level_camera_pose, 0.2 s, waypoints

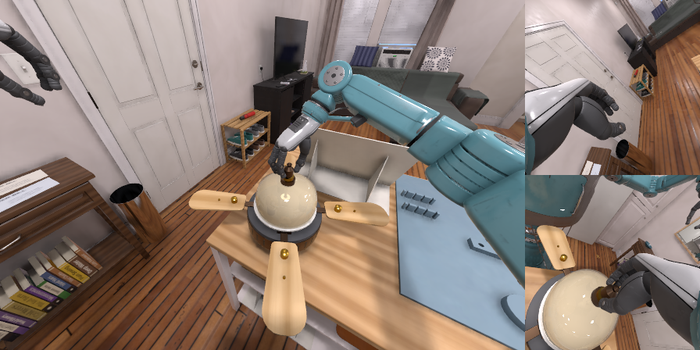R 71 279 365, -1 100 -1, -91 -1 -41, 29, tips 15 25 125, 22 68 126, 4 69 126. L -388 78 333, -1 94 34, 5 34 -94, 26, tips 15 -26 124, 21 -68 125, 5 -68 125. Base. Head 0 39. Camera 544, 0 63 78, 100 0 0
R518570341499600499409499459029t500500500i500500500m500500500 L403519333499594534505534406026t500500500i500500500m500500500 B500500500 E500500

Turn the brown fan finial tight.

R518570341500600499409499459029t499500500m500499500 Li500499500m500501500
